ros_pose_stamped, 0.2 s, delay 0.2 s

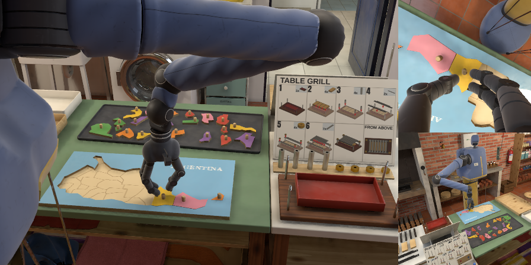R 424 -362 855, 0 4 -100, -32 95 4, 19, tips 0 -22 177, 15 20 178, -15 19 178. Base. Camera -636 -547 1670, 86 5 -50, 5 -100 -2
pose: {position: {x: 0.4240, y: -0.3623, z: 0.8551}, orientation: {x: -0.161, y: 0.987, z: 0.020, w: 0.001}}
gripper: {position: 0.0192}
thumb: {thumb_x: 0.0000, thumb_y: -0.0224, thumb_z: 0.1766}
index: {index_x: 0.0152, index_y: 0.0196, index_z: 0.1782}
middle: {middle_x: -0.0152, middle_y: 0.0190, middle_z: 0.1779}
base: {forward: 0.0000, left: 0.0000, turn_left: 0.000}

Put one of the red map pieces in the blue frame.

pose: {position: {x: 0.4614, y: -0.3822, z: 0.8770}, orientation: {x: -0.165, y: 0.986, z: 0.017, w: -0.002}}
gripper: {position: 0.0131}
thumb: {thumb_x: 0.0000, thumb_y: -0.0194, thumb_z: 0.1764}
index: {index_x: 0.0152, index_y: 0.0173, index_z: 0.1780}
middle: {middle_x: -0.0152, middle_y: 0.0173, middle_z: 0.1778}
